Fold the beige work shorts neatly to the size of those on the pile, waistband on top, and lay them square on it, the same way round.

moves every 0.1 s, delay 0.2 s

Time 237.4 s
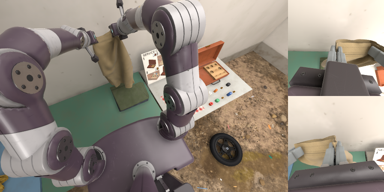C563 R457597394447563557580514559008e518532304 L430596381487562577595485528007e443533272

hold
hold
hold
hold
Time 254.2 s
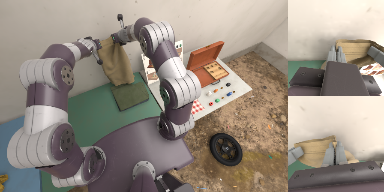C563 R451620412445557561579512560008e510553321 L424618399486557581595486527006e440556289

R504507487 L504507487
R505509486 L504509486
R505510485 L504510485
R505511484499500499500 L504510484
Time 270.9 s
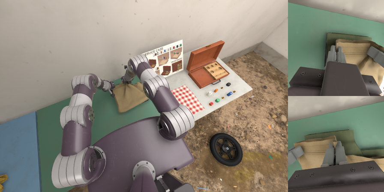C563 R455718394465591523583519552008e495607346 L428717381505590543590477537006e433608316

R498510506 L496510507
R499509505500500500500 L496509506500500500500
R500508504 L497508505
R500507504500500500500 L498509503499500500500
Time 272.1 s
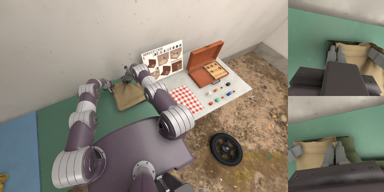C562 R453724399465591521583520552008e496620347 L425723388506591542590477537007e431622316

R503495501502501497500 L497496498499506507500
R505495501502502497512 L498496497499505506508
R506495501502502497500 L499497496500503504500
R506496502502501497510 L500497497500501502508
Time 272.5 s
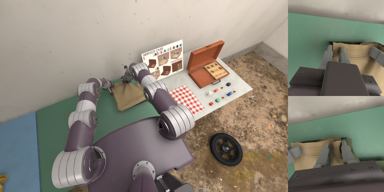C563 R455724399469592524585515550042e495617345 L424722385501592540594486530030e433619314

R505498503502501497500 L499498497500501501500
R505499503501501497504 L498499498500501501504
R504499503 L497500498
R503499503 L497500498
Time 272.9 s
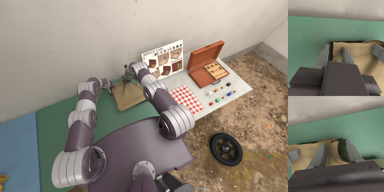C563 R457723401474593527587510549056e495617345 L423722385500592540595488529042e432618315

R504500503 L496500497
R505501502 L496500497
R507500502 L495500496
R509500502 L494500495
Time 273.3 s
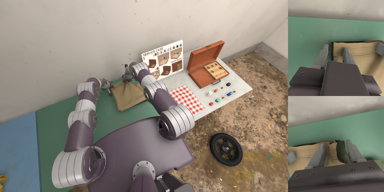C563 R459723403475593527587510549056e496618346 L422722385500592540595488528042e432618315

R510500503 L494499495
R511500504 L493500495
R512500504 L493500495
R511500503 L493500494
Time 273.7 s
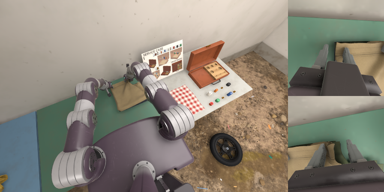C563 R463724405474593526587510549057e499619347 L419722383500592540595488528042e430618314

R511499504 L493500494
R511499504 L493499494
R510499503 L494499495
R510498503 L494499495
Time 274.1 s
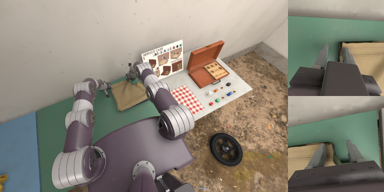C563 R467724407474593526587510549056e502619348 L416723382500592540595488529042e427617314

R507498502
L498499497
hold
L500499498
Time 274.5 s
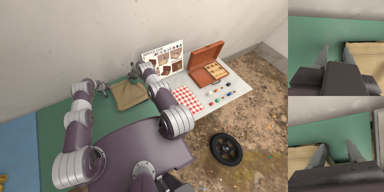C563 R470724409474593526587510549056e504619349 L414723381500592540595488528042e426617314

hold
R501494498 L500495498
R502488498 L500489497
R503484498 L500484496
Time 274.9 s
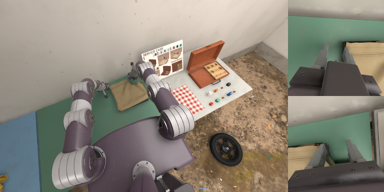C563 R470723409474593527587510549056e503618349 L414722380500592540595488528042e426616314

R503481497 L499482496
R503479496 L498480495
R503477495 L498479494
R502476494 L498478492
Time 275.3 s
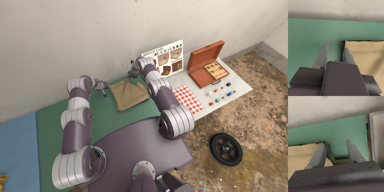C563 R471714408474593527587510549056e503609350 L414714379500592540595488528042e426607314

R502476492 L498478489
R502476490 L498478487
R501477488 L498479485
R500477487 L498480484499500500500
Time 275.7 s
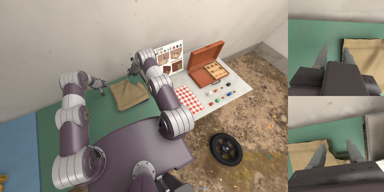C563 R472704405474593527587510549056e503596350 L413704376500591540595488528042e425596314

R499478486 L498482482
R499481485 L498484482
R499482486 L498485482
R499484487 L498487483
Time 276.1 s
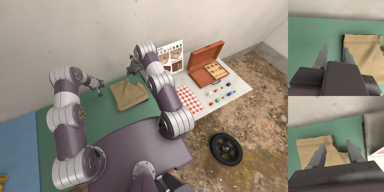C563 R471695400474593527587510549056e503585347 L412697369500592540595488529042e424586311

R500487487 L499489485
R500492491e500493498 L500494490e497490501
Re499498500 L500498495
hold
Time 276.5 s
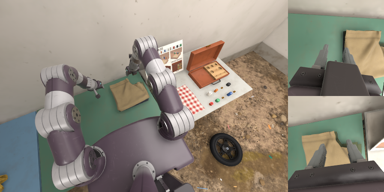C563 R471690397474593527587510549056e502579345 L411693366500592540595488528042e423580309

hold
hold
hold
L501499497
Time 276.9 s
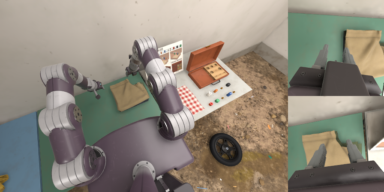C563 R471692397474593527587510549056e502579345 L411694365500592540595488528042e423581308

R501499497 L501499497
hold
hold
R506499493500500499500 L503500491499501500500
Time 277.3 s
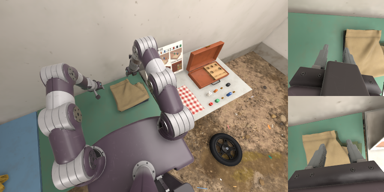C563 R471691396474593527587510549056e502579345 L411694365500592540595488528042e423581309

R511499488 L505501483499502500500
R514498485499500500500 L505500479499503500500
R516498482 L506500475498503500500
R517498480498500500500 L507502473498503499500
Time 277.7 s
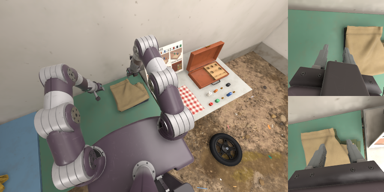C563 R474691393475593526587510549056e504577344 L413695359501592539596488526042e423580306

R518498479 L508502472498503499500
R520499478498499499500 L508502470497504499500
R521498477498499499500 L508502469497504499500
R521498476498500499500 L508502468497504499500
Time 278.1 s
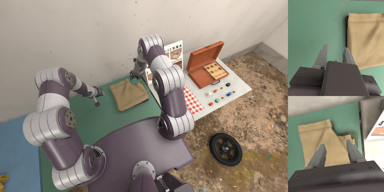C563 R482690385475594524586511549056e509574340 L416695348504593535597488521042e423578300

R521498476498500500500 L508502467497504499500
R521498477498500500500 L508502468497504499500
R520498477498500499500 L508502469497503499500
R519499478498500499500 L507502470497503499500
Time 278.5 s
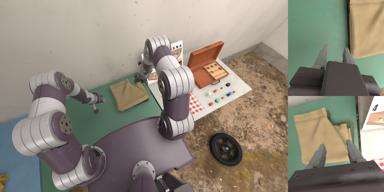C563 R491689376474594522586512549056e515571334 L419696335507595531598487516042e424576295

R519499480498500499500 L506501472498504499500
R517498481 L506501474498503499500
R515498483498500500500 L506501476498503500500
R513498485 L506501478498503500500
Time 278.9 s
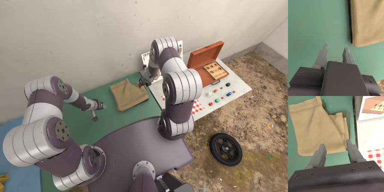C563 R500688366475595520586512549056e520569329 L422697321510596527598487511042e424575289

R511499487 L504501483498502499500
R506499492 L502500490
L501500496
hold
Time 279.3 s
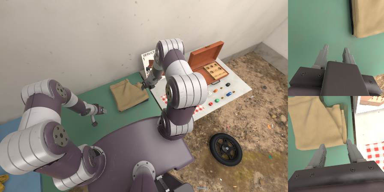C563 R504688363475595519586513549056e523568326 L424698316511596525599486509042e424575286

hold
hold
R501499499
L500499499
L500499500
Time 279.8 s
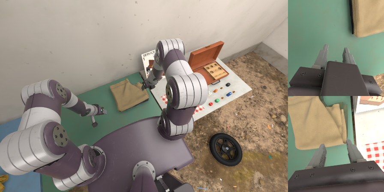C563 R504688363475595519586513549056e523568326 L424698316511596525599486509042e424575286

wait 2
L500500499
hold
R502497497500500500538 L500497498500500500540
R506494494 L499494495500500500540
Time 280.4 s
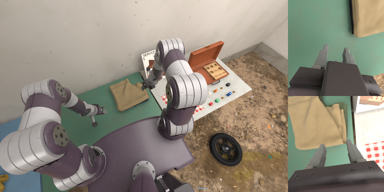C563 R504688362475595518586513549056e523568326 L424698316511596525599486509042e424575286

R510492490 L498491493500500500540
R512490488 L497489492500500500514
R513488487 L497488490
R514487486 L498488490
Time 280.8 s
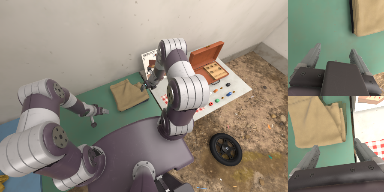C563 R508685359475595519586513549094e526564323 L423695313511596525599486509094e423571284

R514488486499500499500 L498488490
R513488487 L497488490
R512489489 L497489492
R511491490 L498491492e500493491
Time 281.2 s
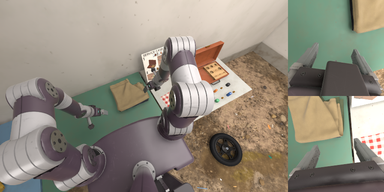C563 R513680354475595518586513549094e530559319 L422690310511596525599486509094e422566281

R508494492 L499494494
hold
L500499499
hold
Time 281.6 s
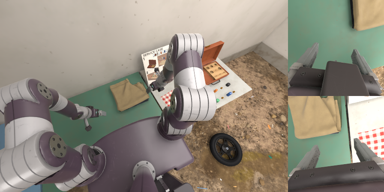C563 R517676351475595518586513549094e532556317 L421687307511596525599486509094e423563279

hold
hold
hold
R500499499
